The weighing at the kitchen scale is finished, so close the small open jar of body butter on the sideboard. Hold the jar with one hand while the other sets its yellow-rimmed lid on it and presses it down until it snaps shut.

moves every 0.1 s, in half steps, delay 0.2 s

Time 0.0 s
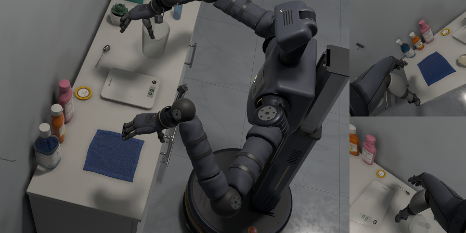C553 R505841595500600500402500521096t515488623i521606624m504606625r487607622l472604602e574826648 L515842479500600500598500479096t515512623i521394624m504394625r487393622l472396602e578842422

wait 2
Li501500500r500511501l500502501
Li502500500m501500500r500542494l502524507
Li502500500m502500500r502563467l506554496
Lr503550448l507561468
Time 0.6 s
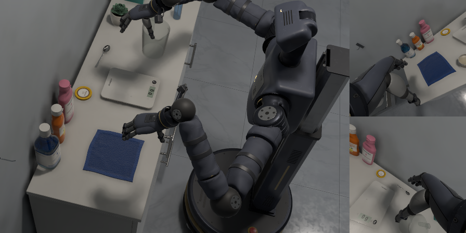C553 R505841595500600500402500521096t515488623i521606624m504606625r487607622l472604602e574826648 L515842479500600500598500479096t515512623i521394624m504394625r488396622l472396603e578842422

R500500500 Ll505538455
Ll501510466
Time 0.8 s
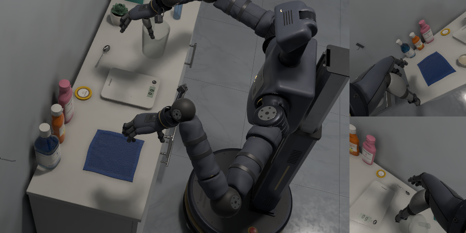C553 R505841595500600500402500521096t515488623i521606624m504606625r487607622l472604602e574826648 L515842479500600500598500479096t515512623i523395624m505394625r488438613l474424609e578842422

Ll500499484
Lr500500495l500499494
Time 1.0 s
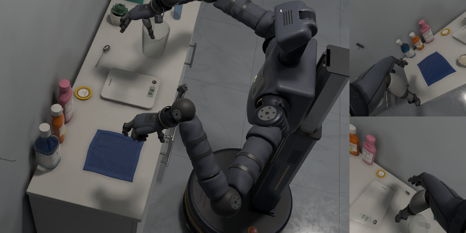C553 R505841595500600500402500521096t515488623i521606624m504606625r487607622l472604602e574826648 L515842479500600500598500479096t515512623i523394624m506394625r490460575l479462577e578842422

Rm500498500
Ri498500500m500481499r500489501l500498501
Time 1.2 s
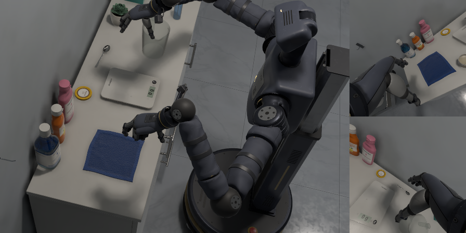C553 R505841595500600500402500521096t515488623i521606624m504606625r487607622l472604602e574826648 L515842479500600500598500479096t515512623i523394624m506394625r490460571l478461563e578842422

Ri496500500m500456485r500458494l502476507
Ri495500500m502445462r502437467l506446496 Ll500500499
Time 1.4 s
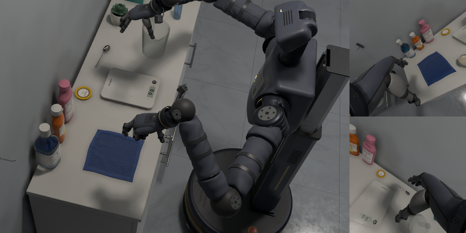C553 R505841595500600500402500521096t515488623i521606624m504606625r487607622l472604602e574826648 L515842479500600500598500479096t515512623i523394624m506394625r490460567l479461560e578842422

Rm502460456r503450448l507439468
Ri498500500l505462455
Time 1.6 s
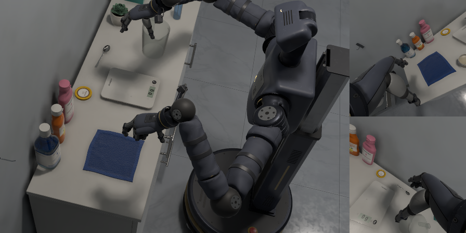C553 R505841595500600500402500521091t515488623i519605624m504583622r487589622l472597606e574826648 L515842479500600500598500479096t515512623i523394624m506394625r490460566l479461560e578842422

Rl501489465
Rm500499494l500500486
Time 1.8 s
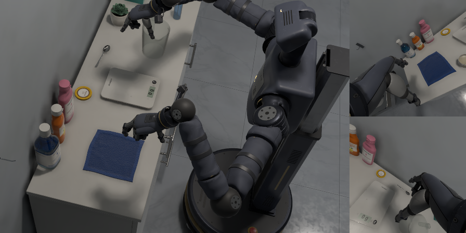C553 R505841595500600500402500521073t515488623i516605624m505548590r489543590l477549597e574826648 L515842479500600500598500479096t515512623i523394624m506394625r490460566l478461560e578842422

Rt500501500i500499500m500500495r500501495l500501494 Lt500499500i501502501m500501500
R491508497497504502500t500505501i500496501 L500506510504500499500t500495501i501508501m500505500
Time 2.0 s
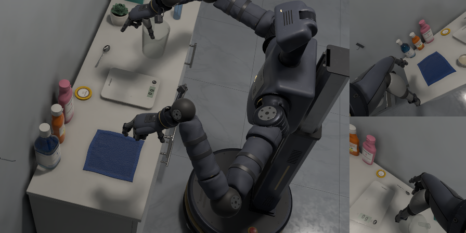C553 R505841595500600500402500521071t515488623i516605624m506544579r490540571l479538566e574826648 L515842479500600500598500479096t515512623i523394624m506394625r490460566l478461559e578842422

R474520491492508506500t500506501i500495501 L500518524510500498500i500507501
R454534483487514506500t500507502i500492502 L499534537519500496500t500492501i500505500m500505500
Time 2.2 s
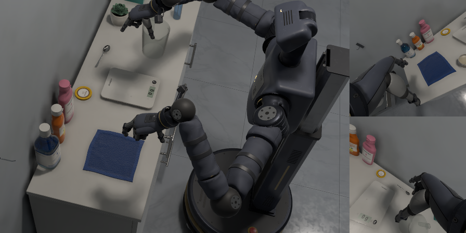C553 R505841595500600500402500521071t515488623i515605624m506543576r490540569l478538562e574826648 L515842479500600500598500479096t515512623i523395624m506394625r490460566l478461559e578842422

R441546478482520510500t500514503i500485503m500500498r500500497l501501498 L497544548525500495500i500502500m500505500
R433556473479524512500t500506501i500494501m501500500r500500499l500500499 L497552556530500494500t500496501i500502500m500502500
